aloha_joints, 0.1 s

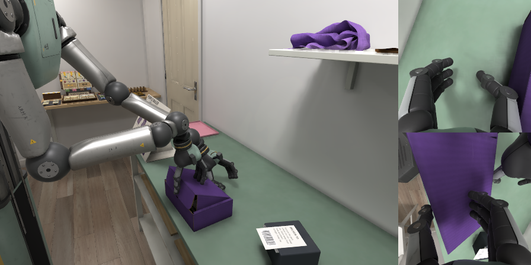R joints 5 -1 -9 96 -27 -85 22, 530 -119 120, 25 7 -97, 94 23 26, 74, tips 0 -76 145, 23 16 148, 0 16 149, -23 17 149. L joints 35 0 -49 42 -13 -24 83, 688 -50 46, 56 -36 -75, -81 -41 -41, 46, tips 0 33 145, 23 -31 147, 0 -31 147, -23 -31 147. Torso joints 938. Base. Camera 338 -844 591, 26 90 -36, 96 -28 -1
[0.618, -0.007, -0.861, 0.725, -0.235, -0.419, 1.440, 0.36, 0.000, 0.033, 0.145, 0.023, -0.031, 0.147, 0.000, -0.031, 0.147, -0.023, -0.031, 0.147, 0.084, -0.009, -0.161, 1.680, -0.471, -1.492, 0.391, 0.59, 0.000, -0.076, 0.145, 0.023, 0.016, 0.148, 0.000, 0.016, 0.149, -0.023, 0.017, 0.149, 0.938, 0.000, 0.000, 0.000]

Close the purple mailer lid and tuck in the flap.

[0.622, -0.011, -0.860, 0.717, -0.237, -0.417, 1.440, 0.37, 0.000, 0.033, 0.145, 0.023, -0.031, 0.147, 0.000, -0.030, 0.147, -0.023, -0.031, 0.147, 0.132, -0.037, -0.145, 1.575, -0.474, -1.568, 0.371, 0.47, 0.000, -0.073, 0.146, 0.023, 0.005, 0.145, 0.000, 0.004, 0.145, -0.023, 0.005, 0.145, 0.937, 0.000, 0.000, 0.000]
